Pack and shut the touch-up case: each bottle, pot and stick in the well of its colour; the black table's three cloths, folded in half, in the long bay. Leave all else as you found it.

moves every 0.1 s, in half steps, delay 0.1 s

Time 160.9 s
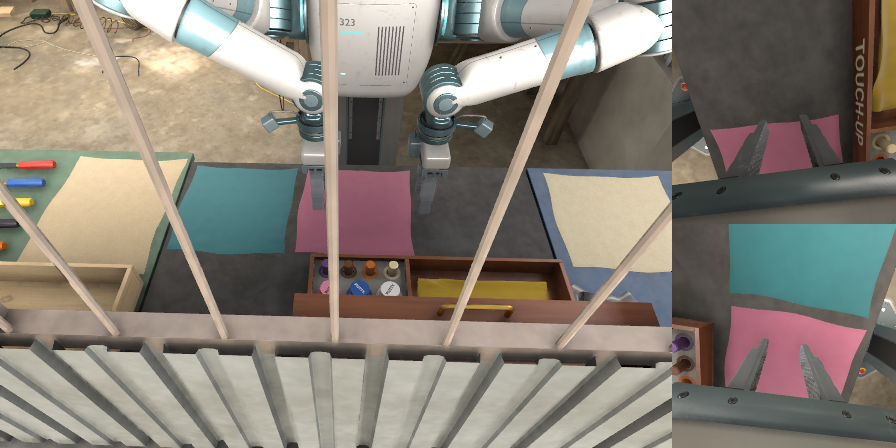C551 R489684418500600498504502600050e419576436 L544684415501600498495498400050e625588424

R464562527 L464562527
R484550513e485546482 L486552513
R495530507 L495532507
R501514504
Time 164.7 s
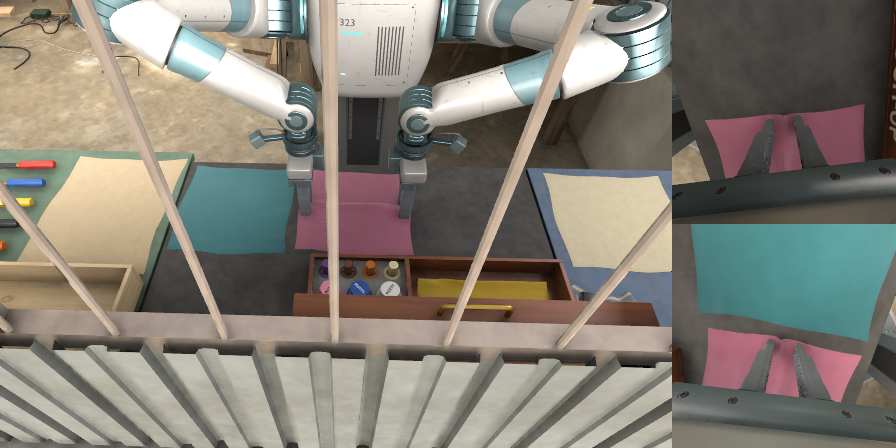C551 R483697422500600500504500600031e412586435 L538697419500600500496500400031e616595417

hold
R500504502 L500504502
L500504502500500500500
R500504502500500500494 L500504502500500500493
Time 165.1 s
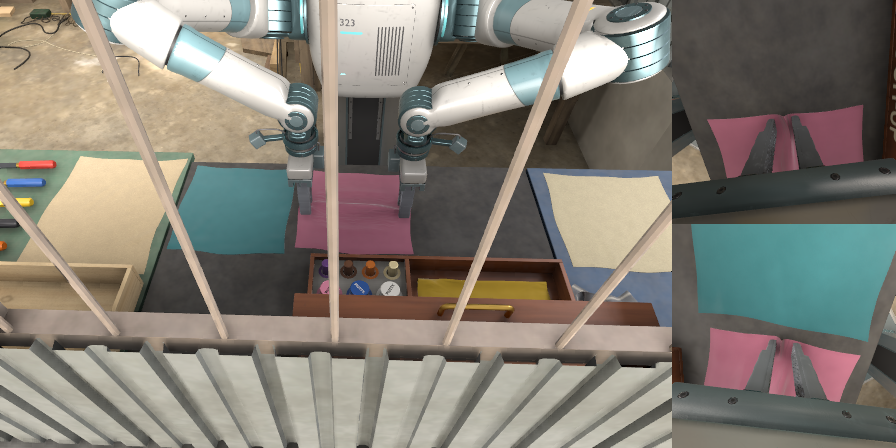C551 R483697422500600500504500600025e412586435 L538697419501600500496500400025e615595416

hold
hold
hold
R500504502500500500493 L502504502500500500494
hold
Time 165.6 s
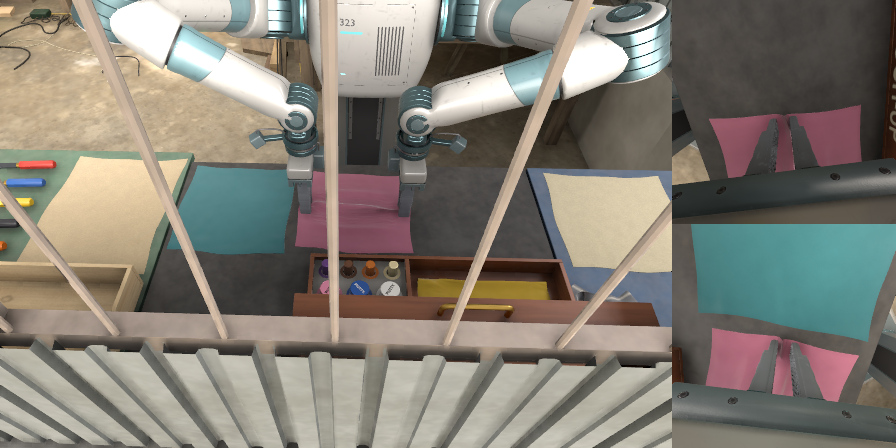C551 R484697422500600500504500600014e412586435 L538697419500600500496500400013e615595416

hold
hold
R500502502500500500493 L502502502500500500493
R500504502500500500493 L502504502500500500493
L501504504500500500495
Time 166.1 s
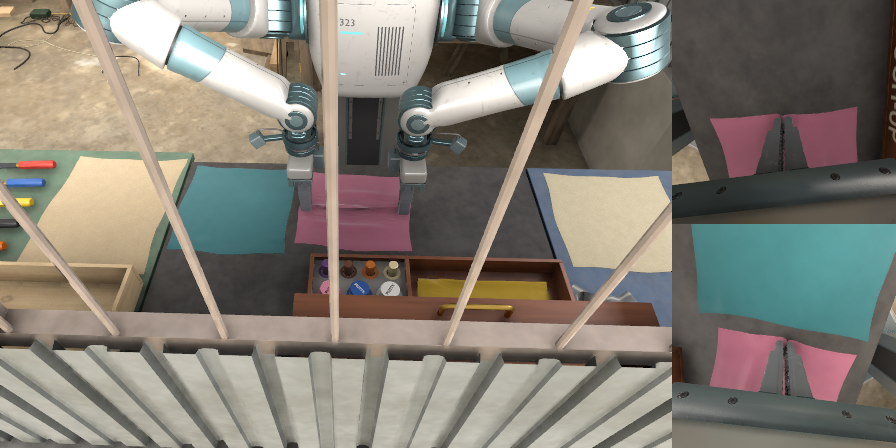C551 R484697422500600500504500600004e412586435 L538697419500600500496500400003e616595417

R500504502500500500495
hold
L503504506502500500500
hold
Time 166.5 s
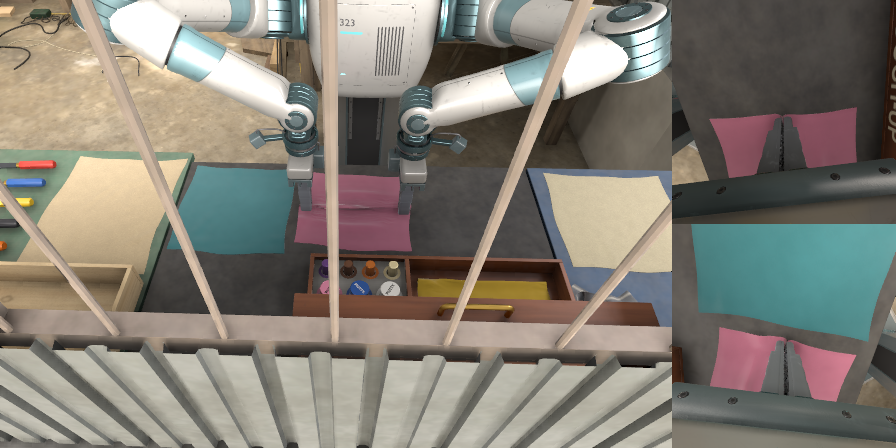C551 R484697422500600500504500600003e412586435 L538697419500600499496499400002e616595417

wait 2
R498498502 L501498504
R498492502 L501492504
R498480502 L501480504
R500466502 L501466504
R500448502 L501450504
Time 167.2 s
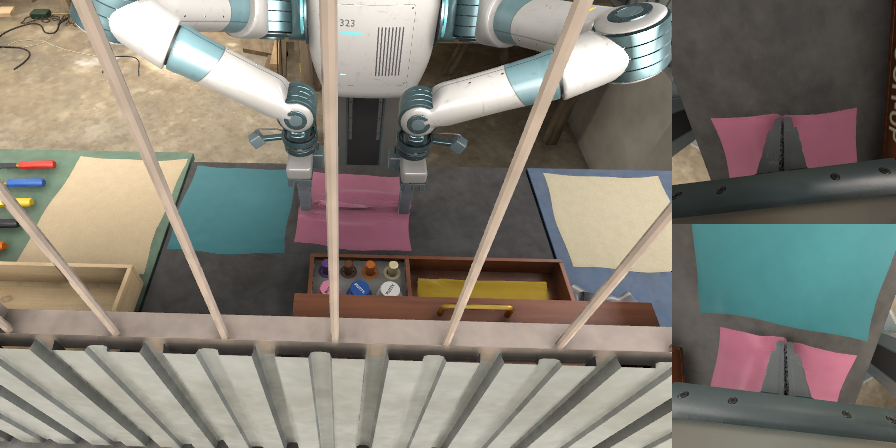C551 R483696422500600500504500600002e411586435 L538696419500600500496500400002e616595417

R500436502 L503436504
R500422500e495458527 L502424502e512456522
R500414500 L500412502e513454524
R502404500 L500404502e511448528
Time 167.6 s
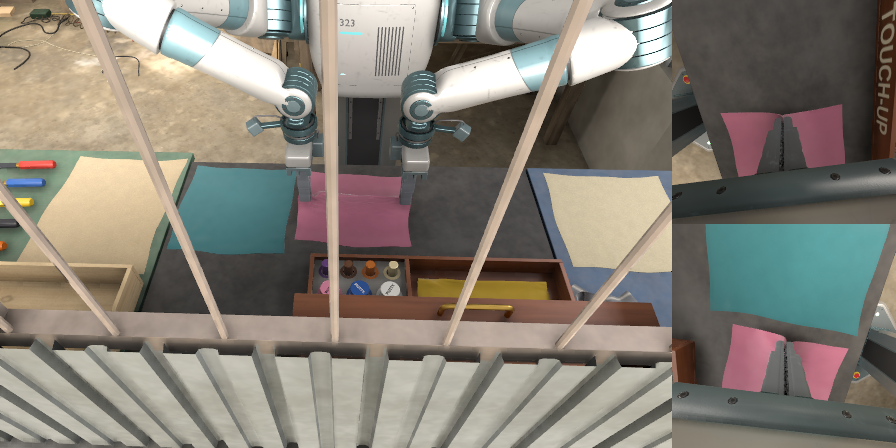C551 R483688422500600500504500600002e410581439 L538688419500600500496500400002e618590419

R502400502500500502500 L501400504e512450530
R502398502 L500398502e512450530
R504398499 L502398502e512454530
R509400494 L509400496e518458531
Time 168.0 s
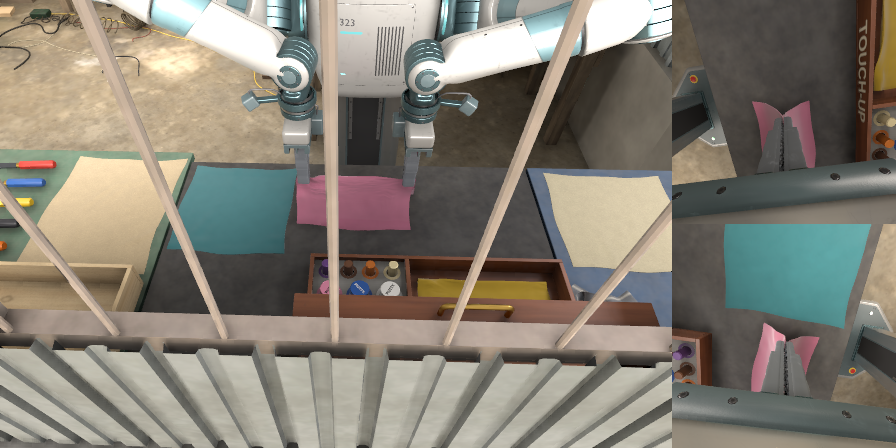C551 R484673422500600500504500600002e408573445 L538673419500600500496500400002e620582424

R516402489498500500500 L519404490e525464534
R531412480 L533412480498500500500
R547422469496502501500 L547422469496500501500
R561440458494500501500 L561440458494500501500
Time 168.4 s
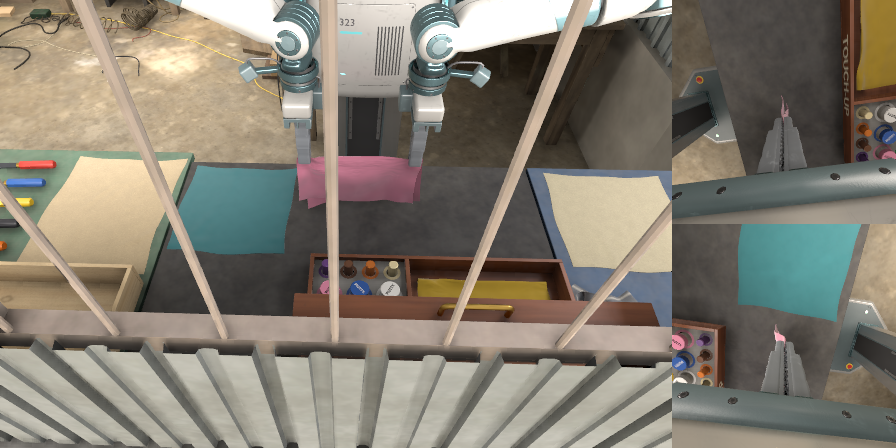C551 R485658420500600499504501600002e409567450 L540658418500600500496500400002e623576429

R572458448492500501500 L572458450494500499500
R579474443492500501500 L577476445494500499500
R581488440492500499500e584490460 L581486442492500499500e559520524
R583494440492500499500 L583494440492500499500e559522524
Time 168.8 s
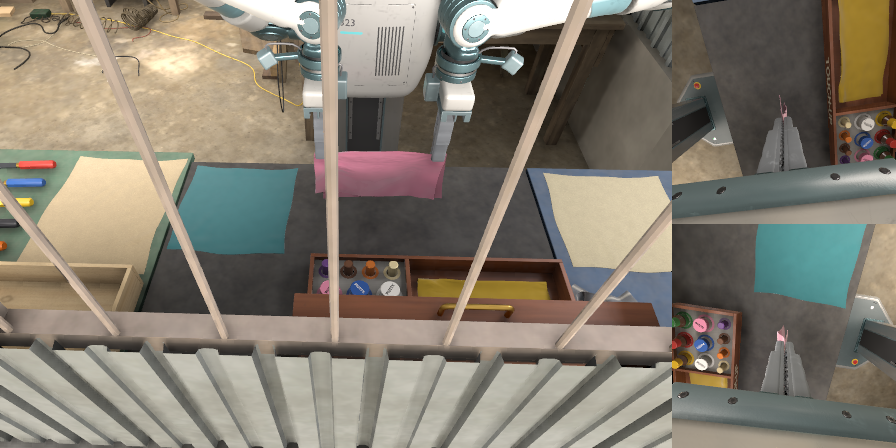C551 R495650413499600497504503600002e419564446 L550650411500600497495497400002e632576434

R583496442490500500500 L583496440492500499500
R583498442490500500500 L583498442492500499500
R583498440490500500500 L583498442492500499500
R581498440492500499500 L583498442492500499500
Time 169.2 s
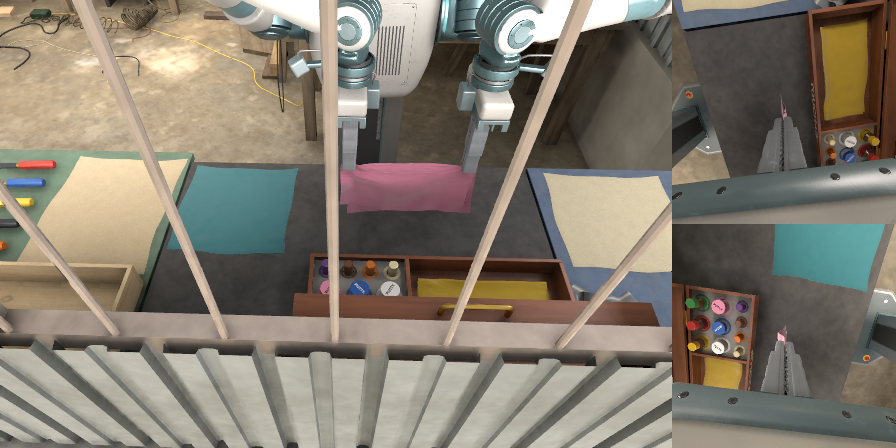C551 R508650404498600493505507600002e433562440 L563650401499600494495494400002e642580438

R581498440492500499500 L583498440492500499500
R581498440492500499500 L581498440490500500500e541526523
R580498439490500500500 L580498439490500500500e537522522
R576498435490500500500 L578496435489500498500
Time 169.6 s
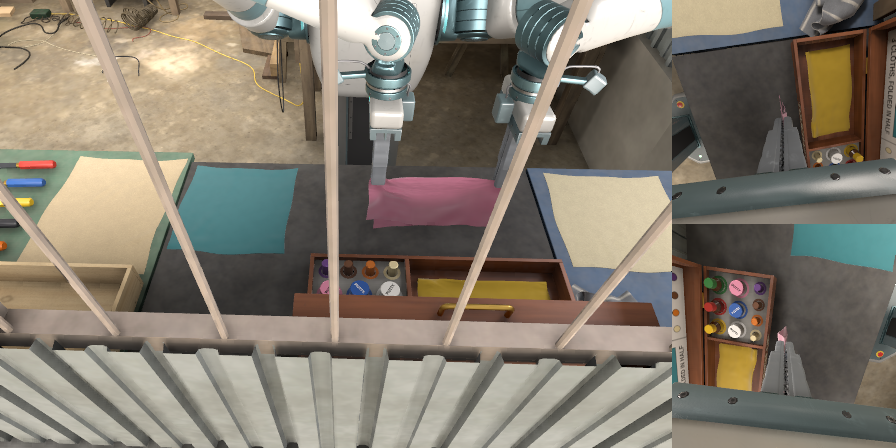C551 R521649394498599489505511599002e446564435 L575650392499599490495490401002e649585442

R571498432490500500500 L573496432489500498500
R564498425487500498500e579524477 L566498425489500498500
R558500418487500498500e575528478 L558500418488500500500
R549500412486500499500e571530479 L549500412488500500500
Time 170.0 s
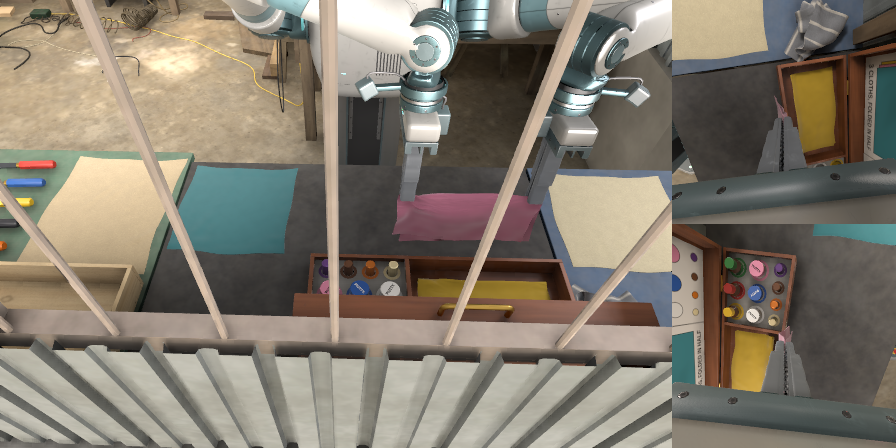C551 R532649384498599485505515599002e458567431 L587650381499599485495485401002e654588444

R540500407486500501500e567536478 L542500409488498500500
R531502405486500501500e561538479 L531500405486500501500
R523502402486500501500 L523502402486500499500
R516502401486500501500 L518502401486500499500
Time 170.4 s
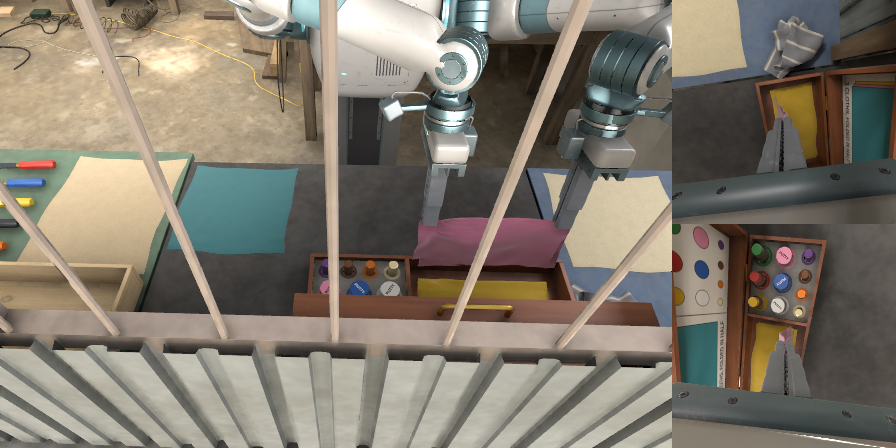C551 R540650369498598479505521598002e469572428 L594650367498598480496480402002e654590442

R513504402486500501500 L513504402486500499500
R508508411486500501500 L510510411486500501500
R506516422486500501500 L508518421486500501500
R503522440488500500500 L505522440488500500500
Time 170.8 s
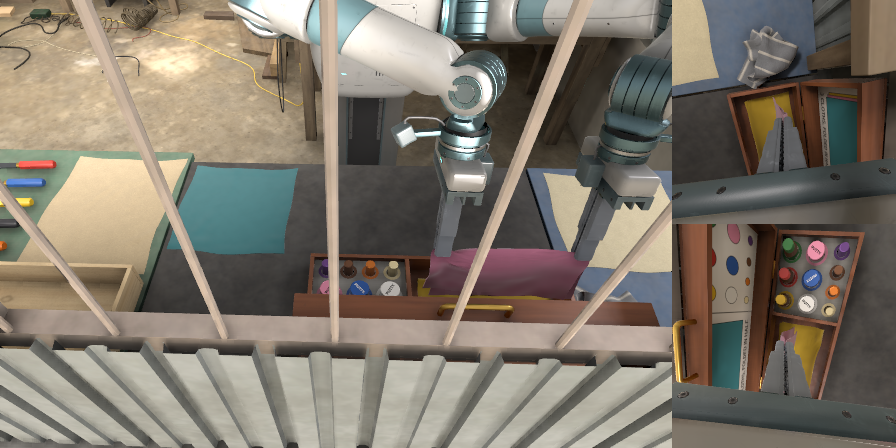C551 R542651354497596473505527596002e476578425 L597651352499596473495473404002e650593437

R502526455490500500500 L502526455490500500500
R499524472492500499500 L501522471492500499500e492512487
R497518482 L497518482
R497512492
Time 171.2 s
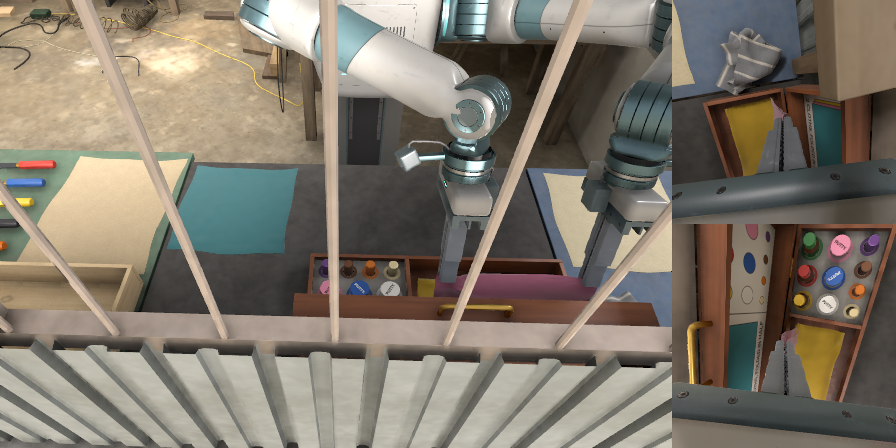C551 R543655346497595468505533594002e479583423 L598655343498595468495468405002e648596435

R498504498 L498502498
R498500500498500500500 L498500500498500500500
hold
R498498502
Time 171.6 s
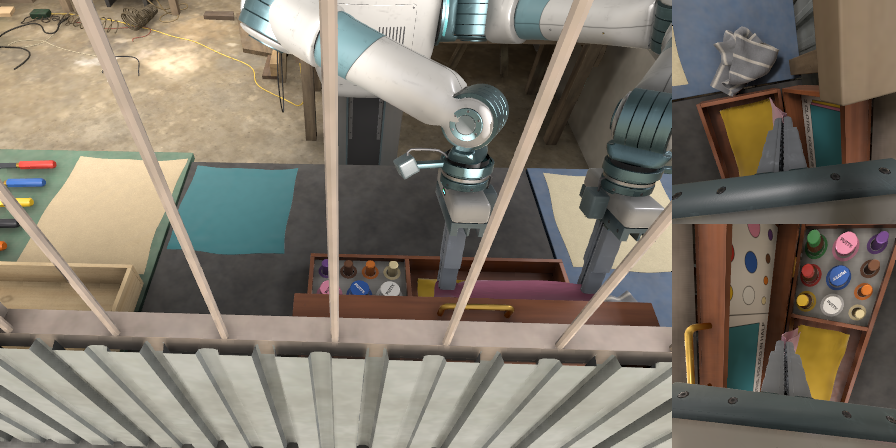C551 R543656344498594466504534594002e479584422 L598657342498594467495467406002e648596434

L498498502
hold
hold
R496496503 L497496505
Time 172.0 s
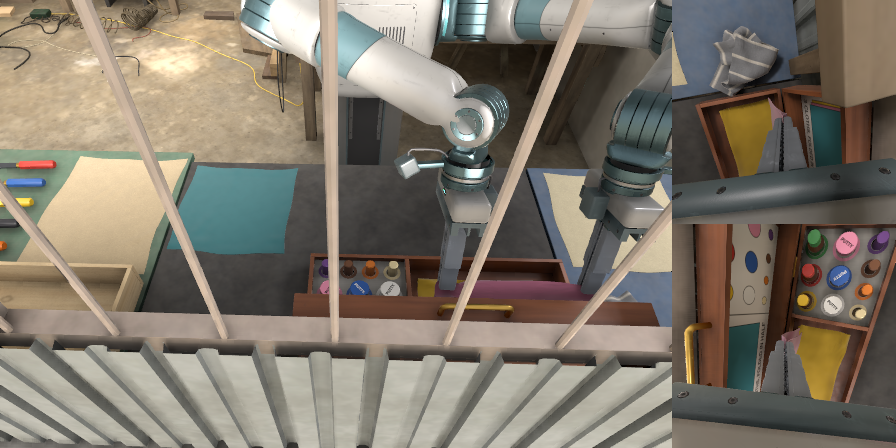C551 R543656344497594466504534594002e479584422 L598657342498594467495467406002e648596434

R495496505
hold
hold
hold
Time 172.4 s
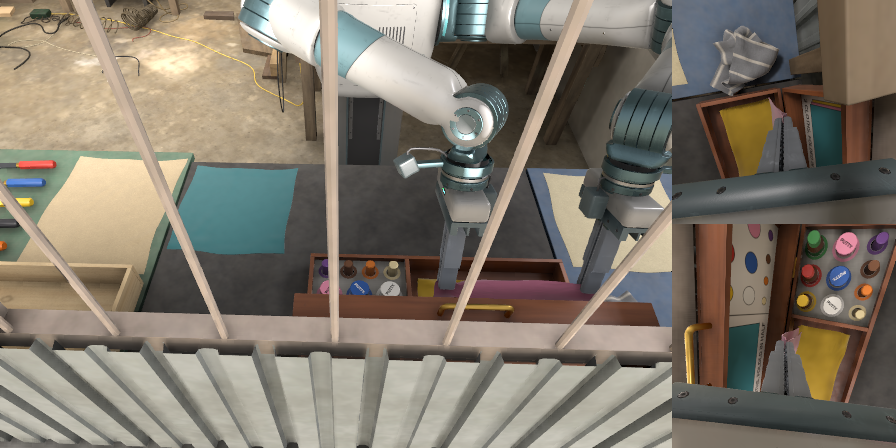C551 R543656344497594466504534594002e479584422 L598657342498594467495467406002e648596434

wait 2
R498502500 L498500500
R497504496 L498504498
R497510492 L497510492
R498516488 L498516488
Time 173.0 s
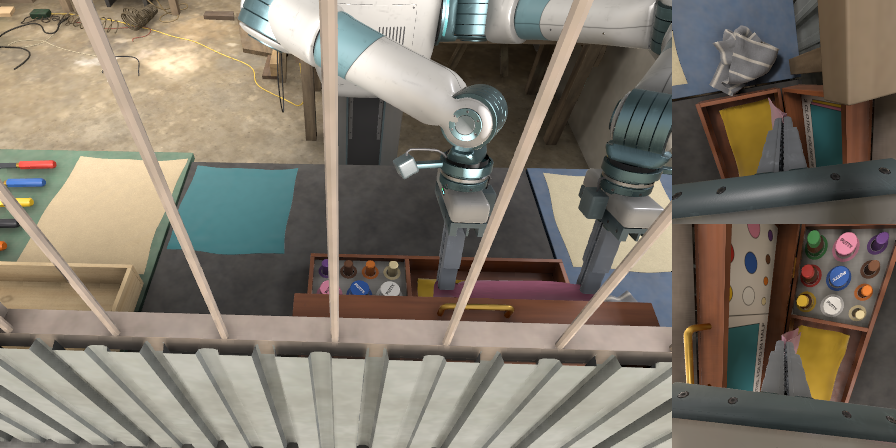C551 R543657344497594466504534594002e479584422 L598657342498594467495467406002e648596434

R497524484500500498500 L497520484498498498500
R497530482 L496526480
R497532482 L497530482
R497532486498498498500 L497530486
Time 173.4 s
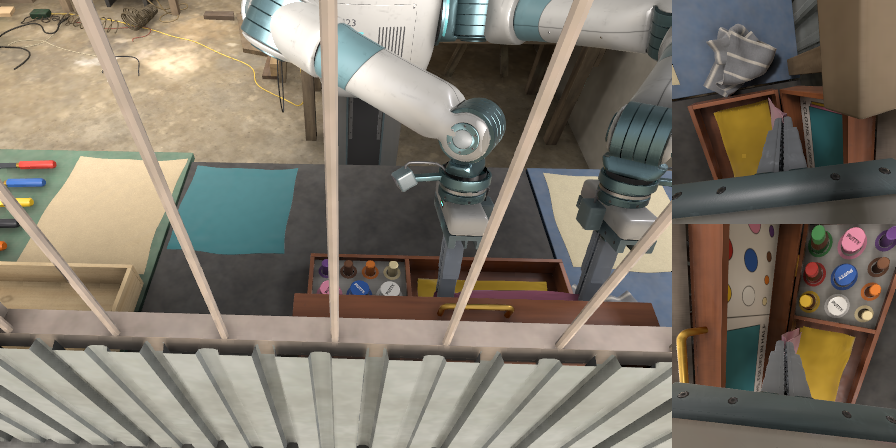C551 R542661341498594466505534594002e480587421 L597661339499594466496466406002e647597433

R498530502 L498528502498500500500
R499528518 L499524516
R500524531500500500500 L500522531
R499522537 L499522537500500500500
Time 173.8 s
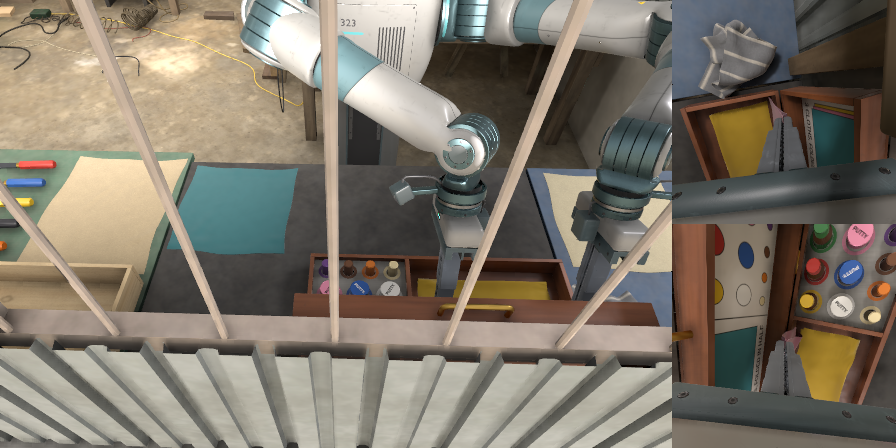C551 R543666341499594465504535594002e479589420 L597666339499594466496466406002e647600432

R499522539502500500500 L499522539502500500500
R499524537504500499500 L501524536
R499526537e496500499 L501526536504500499500
R501528536504500499500e498500500 L498526535
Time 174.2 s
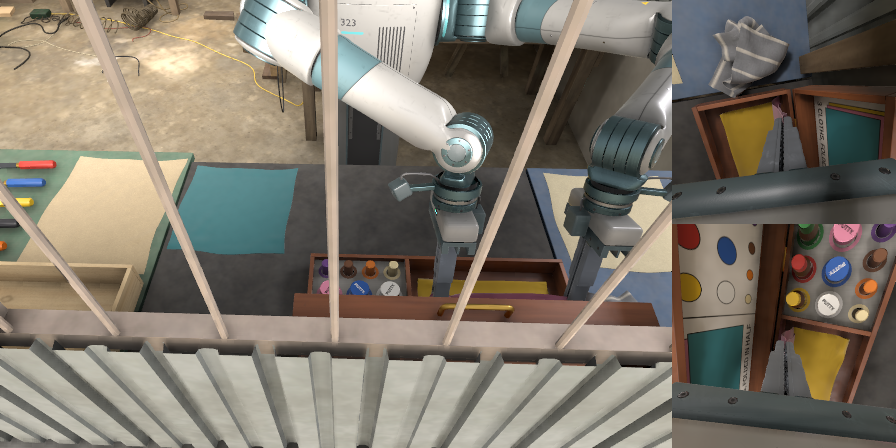C551 R543669347499594466504534594002e477588420 L598669344499594466496466406002e650601434

R500528535504500499500 L498528535504500501500
R500530533 L500530533
R500530531504500499500 L500530531504500501500
R500532531 L500532531504500499500e507508503
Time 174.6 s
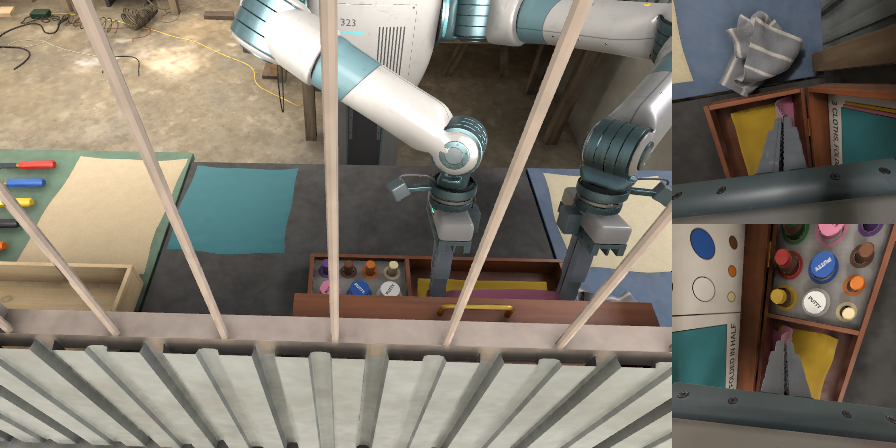C551 R543674352499595468504532595002e476587420 L598674349498595468496468405002e653603436

R500532531504500499500 L500532531
R500532533 L500532531504500499500
R500532533 L500530533
R500532533504500499500 L500530533504500499500
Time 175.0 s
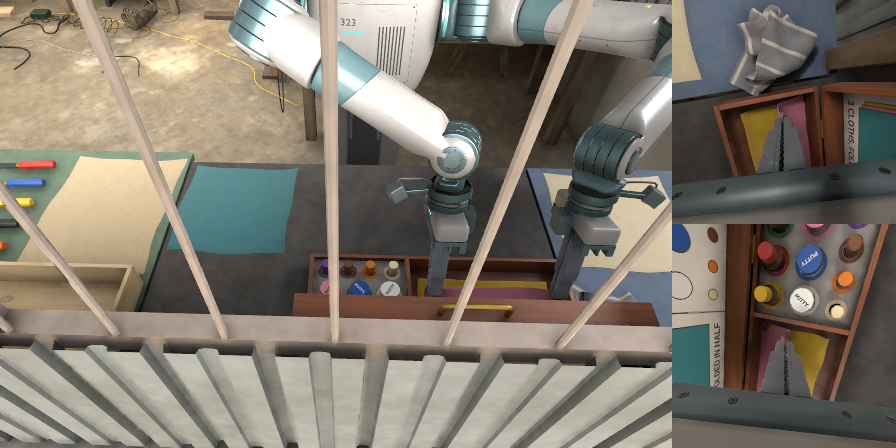C551 R543679356499595470504530595002e475588420 L598679353499595470496470405002e655604437

R500530531 L500532533504500499500
R498530531504500499500 L500530531
R498530531504500499500 L500530531504500499500
R500530533 L500528533
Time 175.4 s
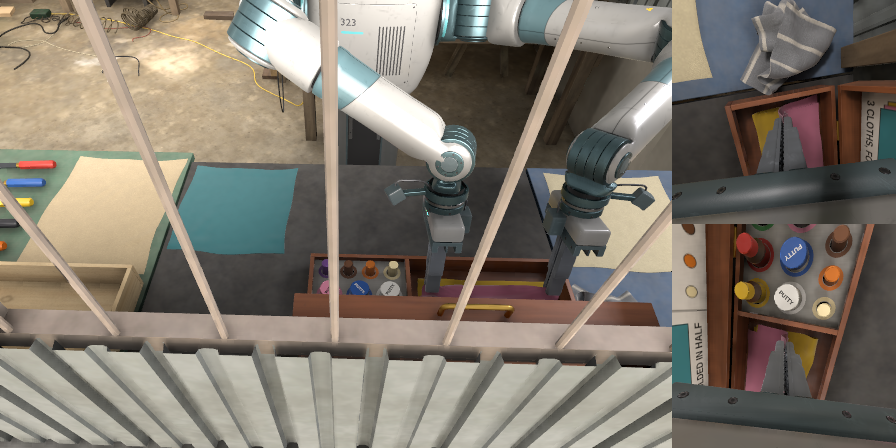C551 R543684360499596472504528596002e475589419 L598685358499596472496472404002e656606438

R500530533504500499500 L500528533504500499500
R500528533 L500528533
R500524531 L500524531
R499520529 L499520529
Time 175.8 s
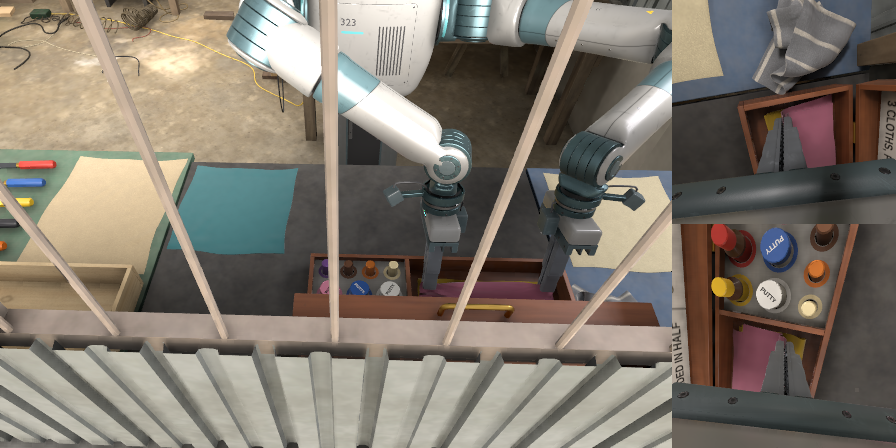C551 R544689365499596474504526596002e474590419 L598689363499596474496474404002e658608439

R500514522 L500514522
R499510518 L499510518
hold
hold
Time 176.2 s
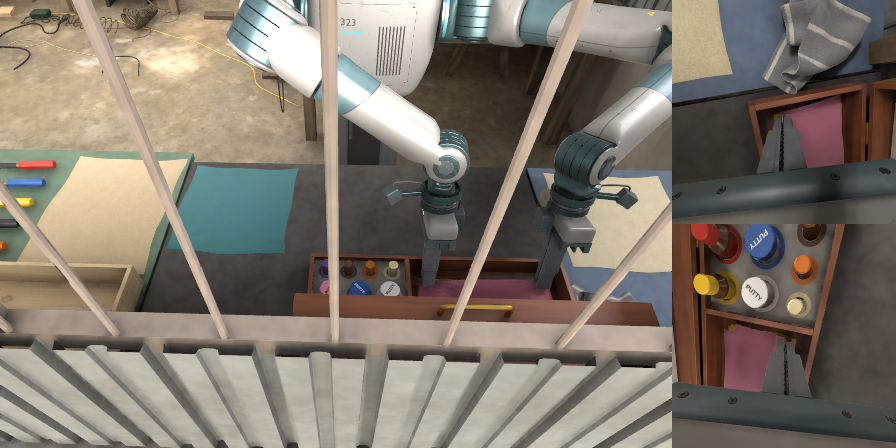C551 R544692368499596474504526596002e474590419 L599692366499596474496474404002e660609441

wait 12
L498498502
hold
hold
hold
hold
hold
hold
hold
hold
hold
hold
hold
R498498502500500500516 L498498502500500500516
hold
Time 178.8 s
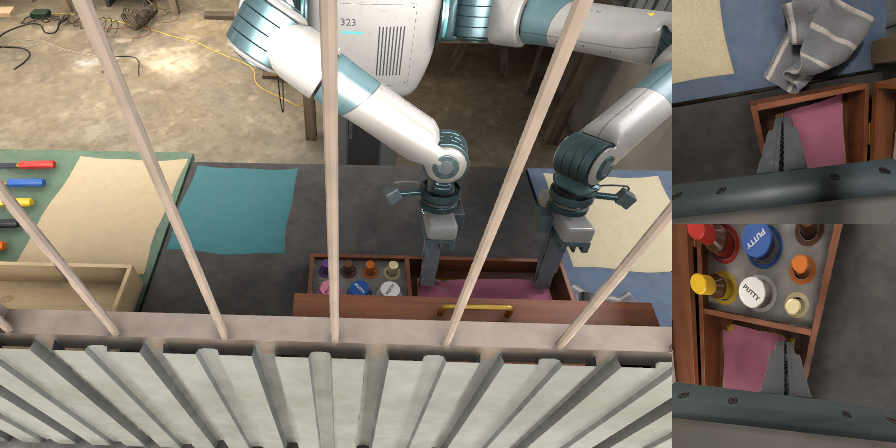C551 R544692369499597474504526596002e474590419 L599692366499597474496474404002e660610441

hold
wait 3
R498494502 L498492502
R499488504 L499486504
R499478506 L499476504
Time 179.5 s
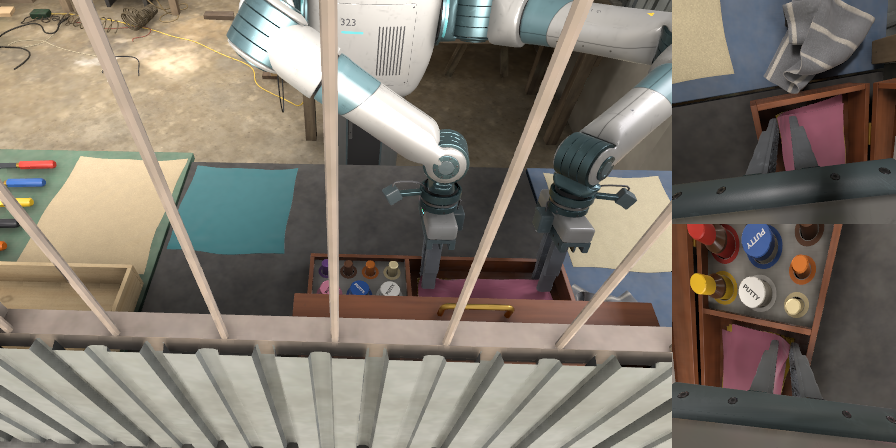C551 R544692369499597474504526596018e474590419 L599692366499597474496474404018e660610441

R498466509500500502500 L499466508
R498456511502500502500 L498456511502500502500e499478506
R497446515504500501507 L496446513504502501507
R495440517506500501500 L497440517506502501500
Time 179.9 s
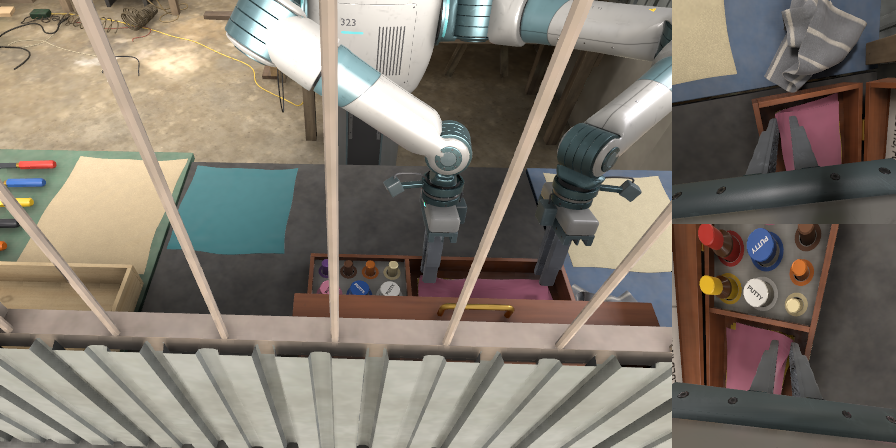C551 R544687370499597474504526597021e474588420 L599687367499597474496474403018e661608442

R493438520510500500503 L493438520510500500509
R493444520510500500500 L493444520512500500500
R495452517512500500500e493488505 L493452518512500500500
R494464513 L494464513
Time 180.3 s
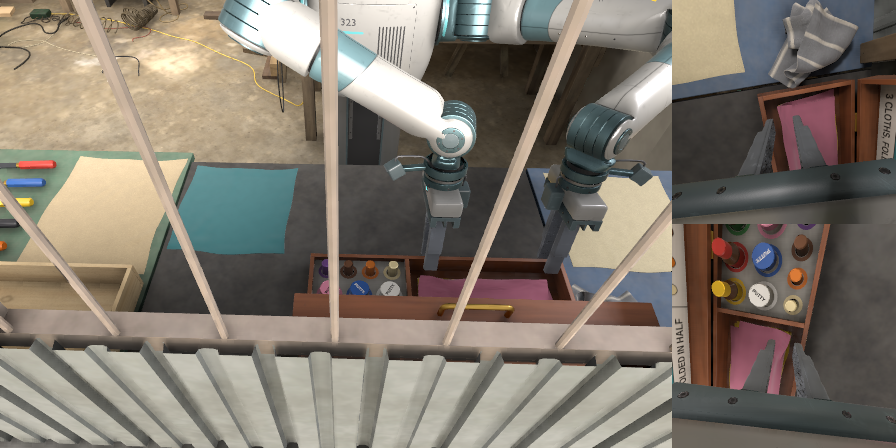C551 R543679372499598479504521598028e472584421 L598679370498598479496479402029e660604443

R496474511506500499500 L496472509506500499500
R498484509504500499500
L499490504
R496496503
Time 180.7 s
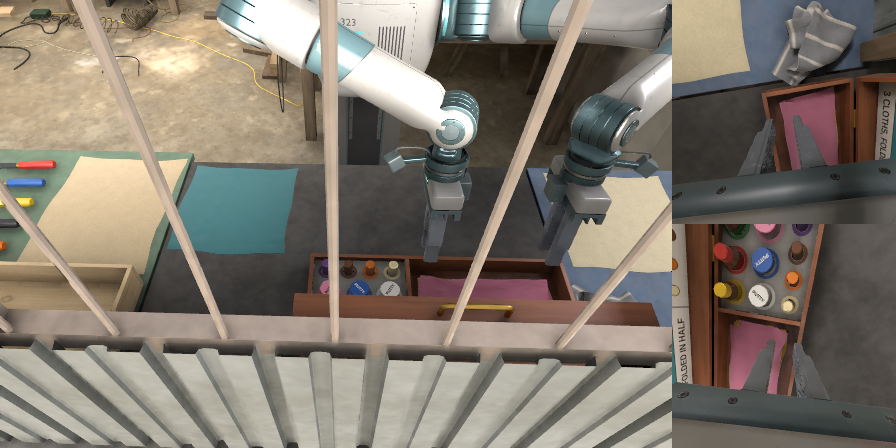C551 R543675374499598482504518598028e471582422 L598675371499598482495482402029e659601443

hold
hold
R489498508500500500503 L490498510502500500503
R479498516502500500506 L479498518502500500506
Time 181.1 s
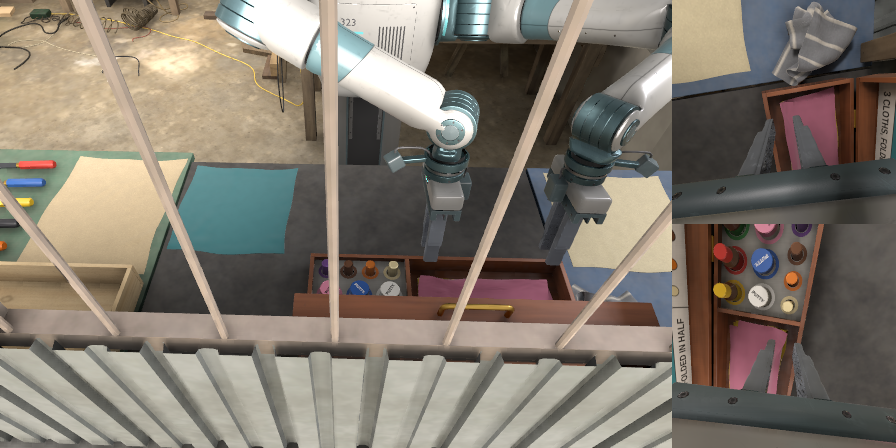C551 R543675374499599483504517598030e471582422 L598675371499598483496483402030e659601443

R459496532 L459496532504500499500
R440496548506500499505 L440496548506500499504
R420496563508500499500 L418496564508500499500e467480476
R404496577510502498504 L404496577508500499505e458474471
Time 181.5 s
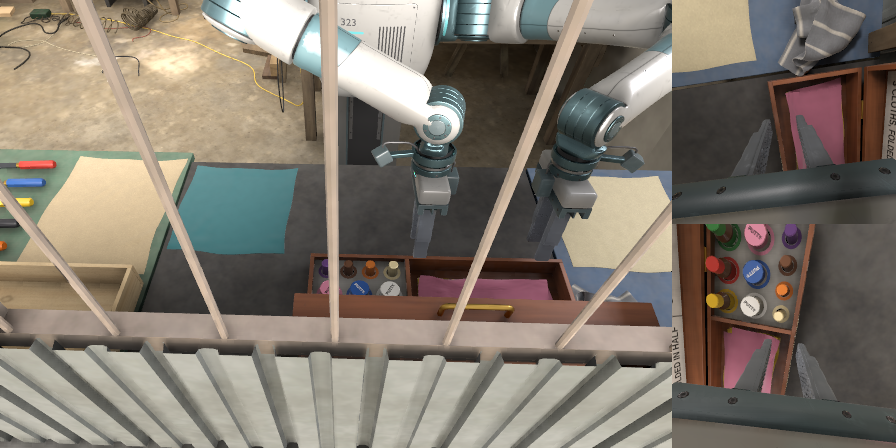C551 R537675378499599484504516599039e466580423 L592675376499599485496485401039e657600441

R395496582510502498500 L395496582510500498500e451472466
R388498586510500500500 L389496583510500500500e444472461
R382500579508500501500 L384500576510500500500
R378504569508500501500e388486533 L378504567
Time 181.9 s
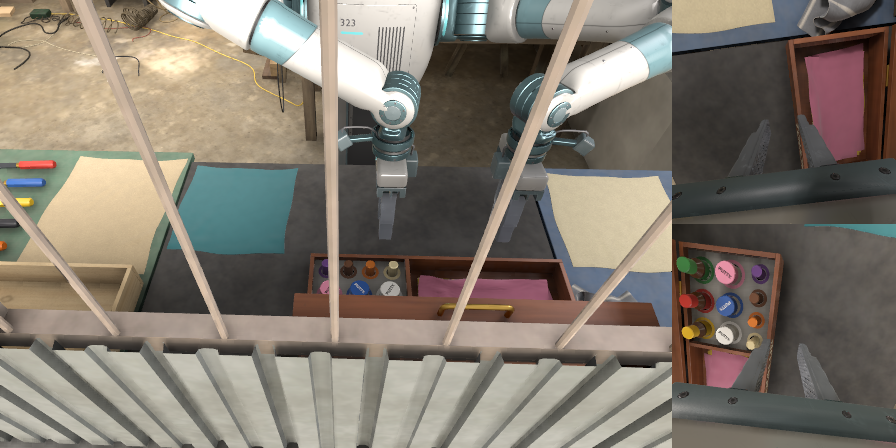C551 R521674390500599489505511599043e450576426 L576674388500599489496489401044e651596437

R374508558e386494535 L374508556506500499500
R371510550506500501503e385498539 L371512550504500499503
R369512548 L368512545504500501500
R368512547504500501500 L368512543504500501500
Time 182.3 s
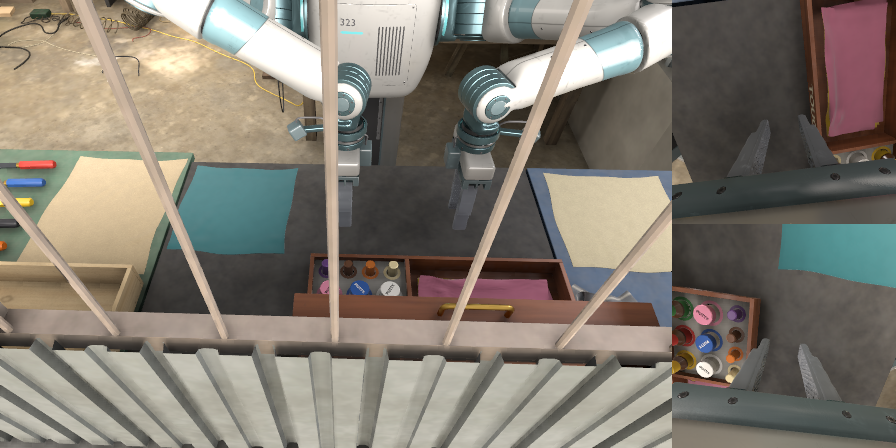C551 R502676399500600492505508600046e432574432 L557676396501600492496492400047e638592429

R368512547504500501500 L367512541504500501500e382490446
R368512545504500501500 L369512540
R368512545e375540560 L367512541504500501500
R368512545504500499500e370554565 L368512543
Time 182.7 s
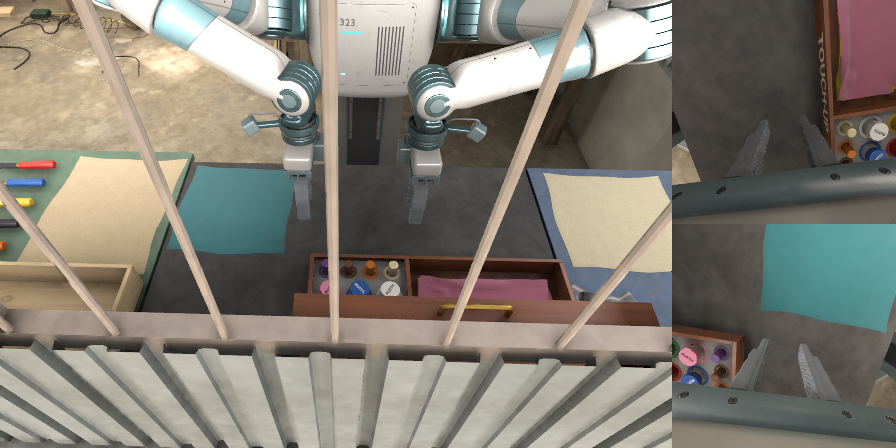C551 R482678405500600494505506600046e413575440 L537678402501600494496494400047e620590420

R370512544e373558572 L369512542
R370512544504500501503e378566575 L369512540502500502500
R372512544504500501500e383568582 L369512540
R372512544504500501500e384586588 L369512540504500501500
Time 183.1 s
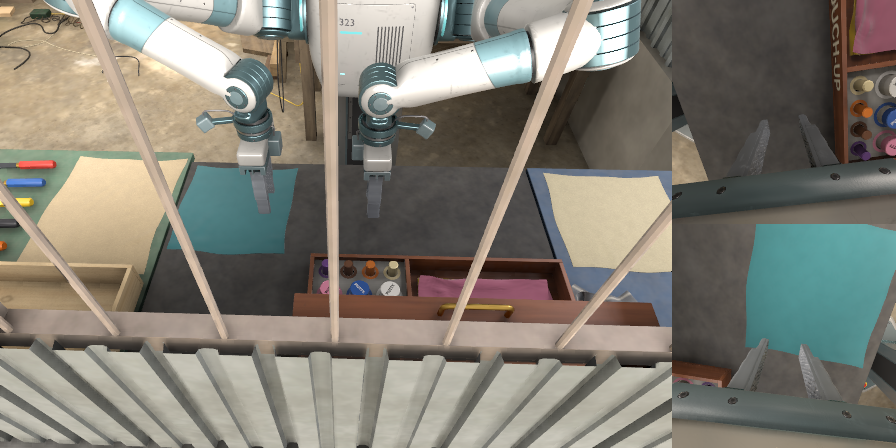C551 R462680412500600495505505600049e393583451 L517680408500600496496496400047e601589415

R372512544504500501500 L371512542
R370514544 L371512542504500501503
R370512544504500501500e412584606 L371512542
R372512546e422584608 L371512542502500502500
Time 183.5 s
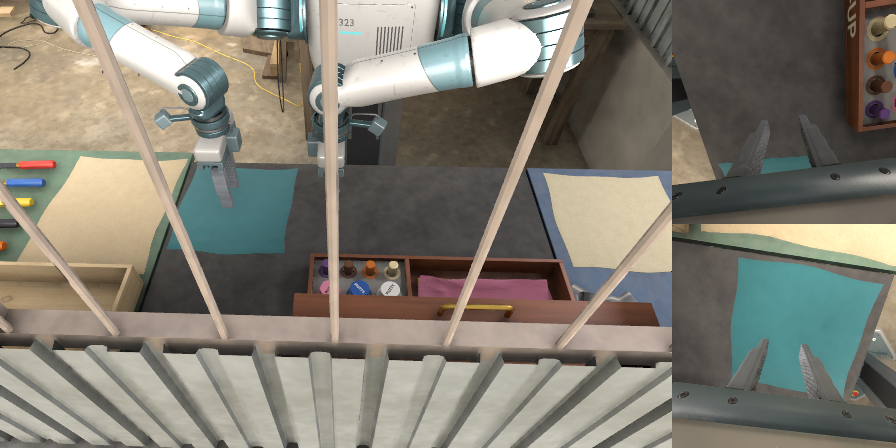C551 R442682418501600497505503600049e375596466 L496682414501600498496498400050e580591413

R374516545504500501500e430584608 L373518542
R378524543 L377526539502500502500
R401542534 L402542530
R429556525502502502500 L431556523
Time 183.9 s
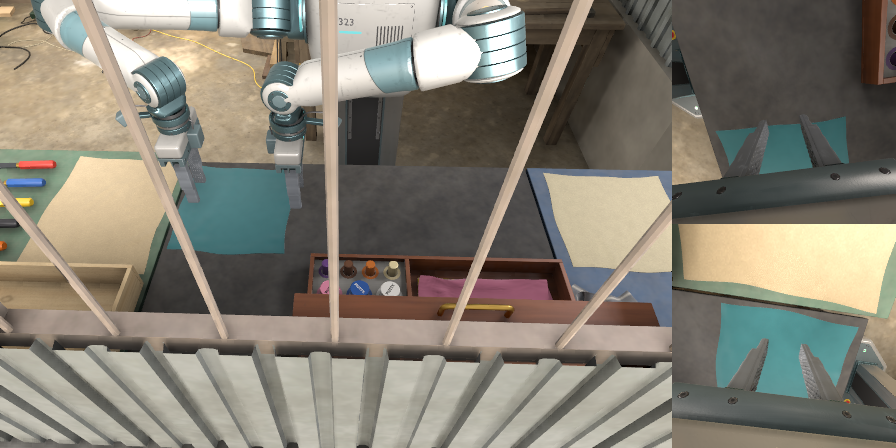C551 R422685425501600499504501600049e364608484 L477685420501600500496500400050e561594414

R462558515 L462558513
R485548507e495532505 L483548507
R496528503500500502500 L496530503500500500500
R500514502
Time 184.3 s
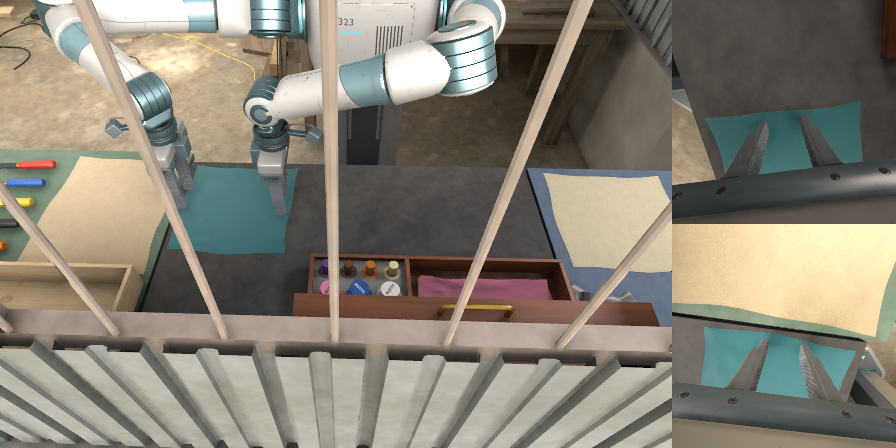C551 R415694427501600500505500600049e360616491 L470694422500600500496500400050e551600414

hold
hold
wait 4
R504498501 L504498501
R506498501 L506498501
